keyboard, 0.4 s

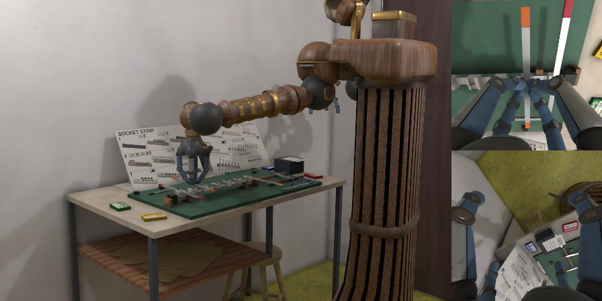R 516 254 2757, 0 100 0, -54 0 -84, 195, tips 0 -110 179, 109 0 179, 0 109 179, -109 0 179. L -133 471 1984, 0 100 0, -7 0 -100, 9, tips 0 14 178, 15 -2 178, 2 -14 178, -15 3 178. Base. Camera 573, 0 17 98, 100 0 0

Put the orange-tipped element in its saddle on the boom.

L> f10 x9
